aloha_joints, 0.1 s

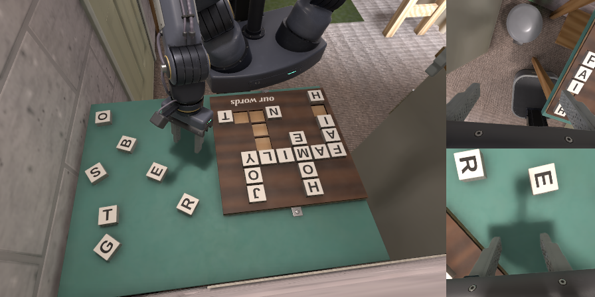R joints 6 8 -16 118 -34 40 52, 371 -389 70, 13 -16 -98, -78 -63 -1, 53. L joints -17 25 -7 73 -17 87 12, 501 200 244, 0 0 -100, 0 -100 0, 110. Torso joints 481. Base. Camera 697 -434 615, -44 20 -88, 38 92 1
[-0.297, 0.431, -0.114, 1.267, -0.296, 1.518, 0.218, 1.00, 0.113, 0.142, -0.274, 2.057, -0.597, 0.705, 0.908, 0.48, 0.481, 0.000, 0.000, 0.000]

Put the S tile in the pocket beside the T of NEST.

[-0.297, 0.431, -0.114, 1.267, -0.296, 1.518, 0.218, 1.00, 0.237, 0.165, -0.329, 1.954, -0.499, 0.704, 0.750, 0.48, 0.481, 0.000, 0.000, 0.000]
